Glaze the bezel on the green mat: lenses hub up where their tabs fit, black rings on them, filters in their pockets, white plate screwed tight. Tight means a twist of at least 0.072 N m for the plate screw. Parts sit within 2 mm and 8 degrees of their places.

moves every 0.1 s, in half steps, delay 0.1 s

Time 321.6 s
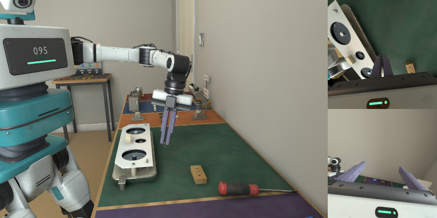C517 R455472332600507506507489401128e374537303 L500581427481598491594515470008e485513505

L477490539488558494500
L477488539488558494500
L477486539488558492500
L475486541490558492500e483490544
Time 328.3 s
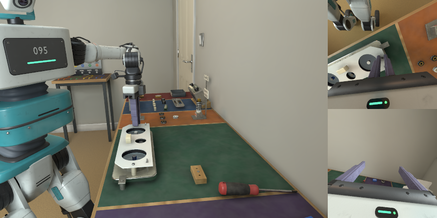C517 R455472332600507506507489401128e374537303 L471582472500600500500500600014e459512546

L500500500500390500500e500498500
L500500500500390500500
L500500500500392500500
L500500500500396500500
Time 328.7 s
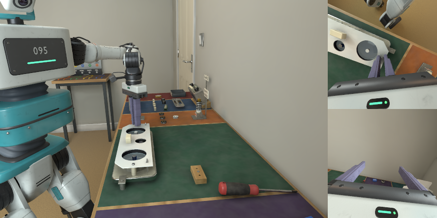C517 R455472332600507506507489401128e374537303 L471582472500600500425500566014e459512546

L500500500500408500500
L500500500500430500500
L500500500500462500500
hold
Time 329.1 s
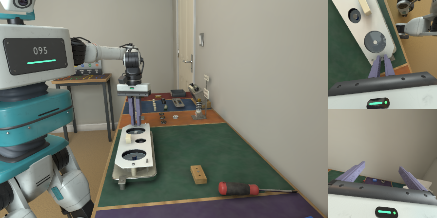C517 R455472332600507506506489401128e374537303 L471582472500600500401500512014e458513546

hold
L500500500500504500486
L500500500500508500500
L500500500500526500500e502494498
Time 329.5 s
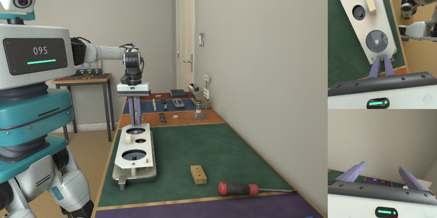C517 R455472332600507506506489401128e374537303 L471582472500600500401500511014e458513546

L500500500500548500500
L502500500500574500500
L502500500500596500500
L502500500500608498500
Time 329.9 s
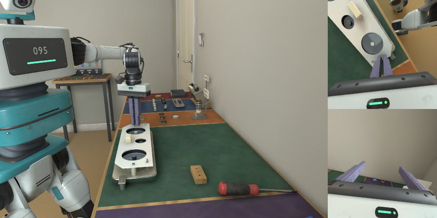C517 R455472332600507506506489401128e374537303 L471582472499600500415499553008e459512546

L502500500498610498500
L502500500500610500500
L502500500500608500500e502494500
L502500500500608500500
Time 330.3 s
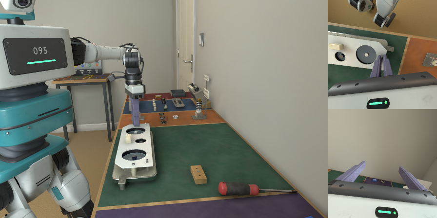C517 R455472332600507506506489401128e374537303 L471582472499600500483500599008e459512546

L502500500500610500500
L502500500500610500500
L502500500498610498500
L502500500498610498500
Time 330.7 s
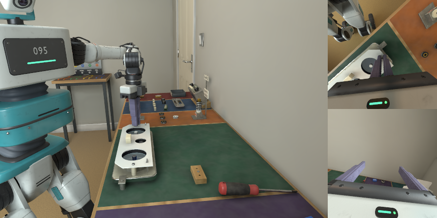C517 R455472332600507506506489401128e374537303 L471582472499600500562500579008e459512546

L502500500500608500500
L502500500500608500500e502494500
L502498500500610498500
L502498500500610498500
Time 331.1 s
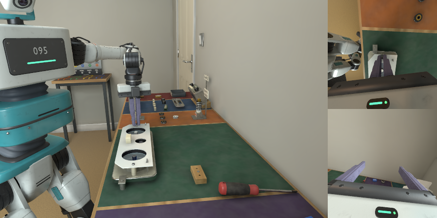C517 R455472332600507506506489401128e374537303 L471582472499600500598501518008e459511546

L502498500500608500500
L502498500500608500500
L502498500498610498500
L502498500498610498500
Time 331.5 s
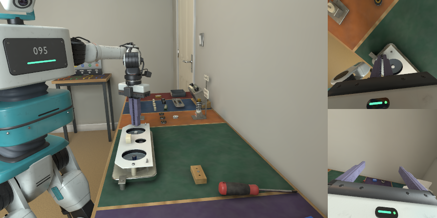C517 R455472332600507506506489401128e374537303 L471582472499600500572501431008e459511546

L502498500500610500500e502494500
L502498500500610500500
L502498500498608498500
L502498500498608498500
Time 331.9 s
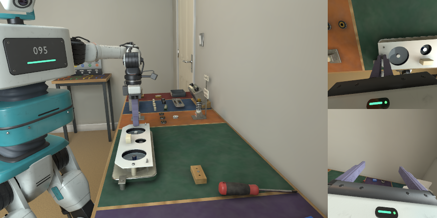C517 R455472332600507506506489401128e374537303 L471582472499600500497500400008e459511546

L502498500500610500500
L502498500500610500500
L502498500498606500500e500494498
L502498500498588498500
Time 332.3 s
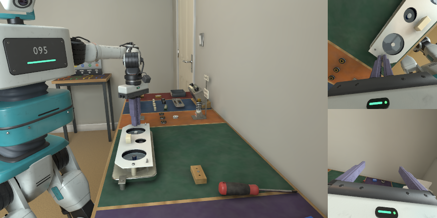C517 R455472332600507506507489401128e374537303 L471582472499600500424500435008e459511546

L502498500500564498500
L502498500500536500500
hold
hold
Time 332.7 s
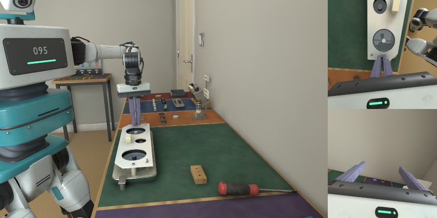C517 R455472332600507506507489401128e374537303 L471582472499600500404499471008e459510546

hold
L502498500500496498510
L502498500500490498506
L502498500500474500500
